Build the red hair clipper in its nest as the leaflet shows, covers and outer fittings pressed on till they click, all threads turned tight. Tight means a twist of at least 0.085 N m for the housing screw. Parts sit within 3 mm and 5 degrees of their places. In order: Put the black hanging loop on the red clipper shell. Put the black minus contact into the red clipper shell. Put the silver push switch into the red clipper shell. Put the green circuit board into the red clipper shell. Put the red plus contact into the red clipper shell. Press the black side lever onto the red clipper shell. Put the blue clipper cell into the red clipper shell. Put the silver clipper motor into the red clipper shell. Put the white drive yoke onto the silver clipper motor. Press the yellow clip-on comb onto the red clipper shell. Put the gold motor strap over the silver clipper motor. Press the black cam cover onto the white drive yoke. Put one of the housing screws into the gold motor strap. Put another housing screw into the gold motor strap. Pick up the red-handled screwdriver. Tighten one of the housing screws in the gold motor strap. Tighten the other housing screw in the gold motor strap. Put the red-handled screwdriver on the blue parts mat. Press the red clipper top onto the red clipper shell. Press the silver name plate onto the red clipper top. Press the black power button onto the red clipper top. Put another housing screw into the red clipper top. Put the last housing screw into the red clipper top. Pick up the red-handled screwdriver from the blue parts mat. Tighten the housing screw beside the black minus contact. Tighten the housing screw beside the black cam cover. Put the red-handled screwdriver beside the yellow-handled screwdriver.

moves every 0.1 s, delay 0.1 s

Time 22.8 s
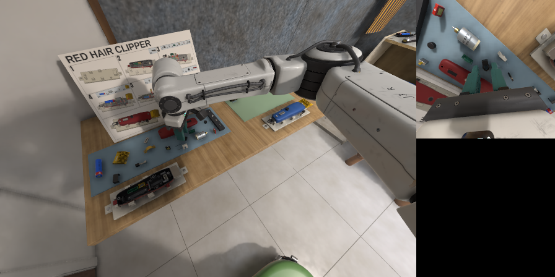C554 R476609330500600500480500402027e561541322 E472554

R500506500
R500504500
R500502500
hold
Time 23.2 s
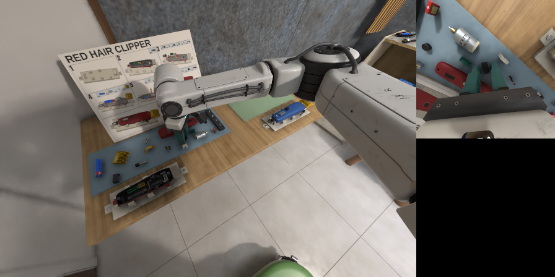C554 R476612330500600500480500402027e561542322 E472554

R500500500500500500481
hold
hold
hold
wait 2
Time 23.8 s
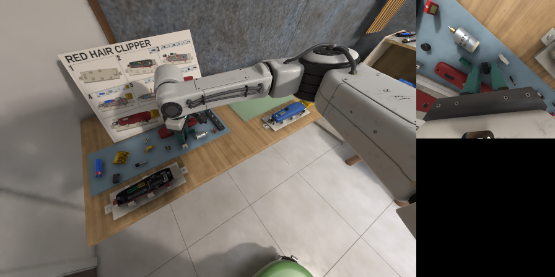C554 R476612330500600500480500402022e561542322 E472554

hold
hold
R500499500500500500495
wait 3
R500488500
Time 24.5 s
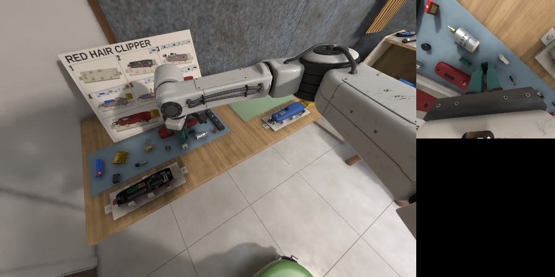C554 R476612330500600500480500402013e561542322 E472554

R500475499
R496468493500498500500
R489469485500495500500
R479480471500490500500e480488501
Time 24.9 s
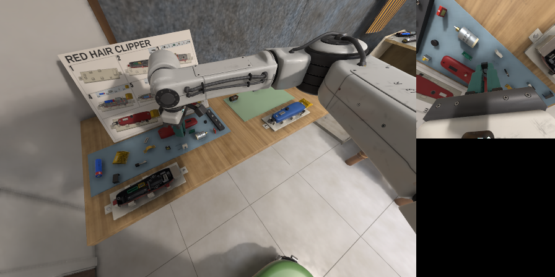C554 R475602328500600500482500402013e561538322 E472554

R471492460500486500500e469494500
R466499454500485500500e464497499
R466500453500484500500
R466499453500484500500
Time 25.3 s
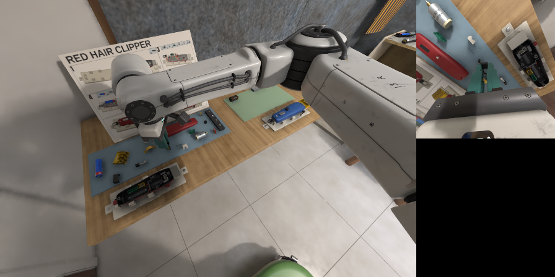C554 R462598312500600500502500400013e550534322 E472554

R466500453500484500500
R466500453500484500500e455501489
R466500453499484500500e456499487
R465500453499484500500e455499484
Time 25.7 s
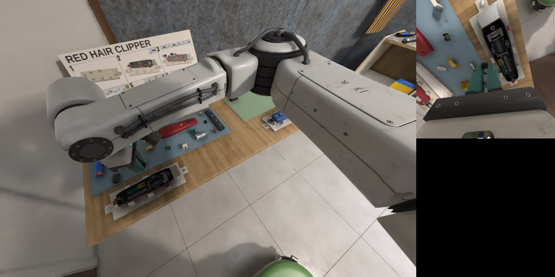C554 R448598291501600501526500403013e531536319 E472554

R466501454500484501500e457501482
R470503460500486501500e463503482
R477508467500489500500e469504483
R487515481500494500500
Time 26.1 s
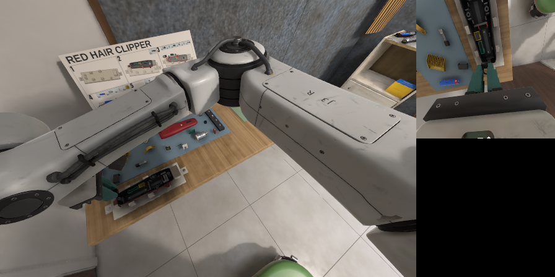C554 R434600273500600500546500411013e513536312 E472554

R495518493
R499513500
hold
hold
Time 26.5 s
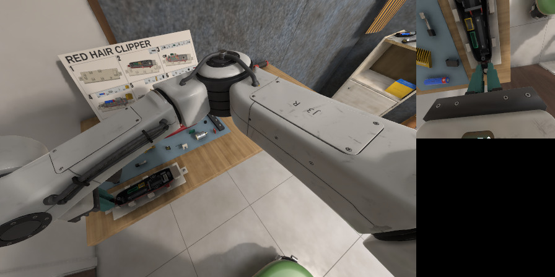C554 R432606270500600500549500413013e508539308 E472554

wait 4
R501501500500499500500
R501502500
R501503500
R501502500
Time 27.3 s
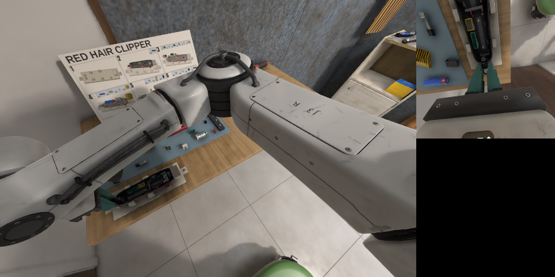C554 R432606270500600500550500413013e508540309 E472554

R501502500
R501503500
hold
hold
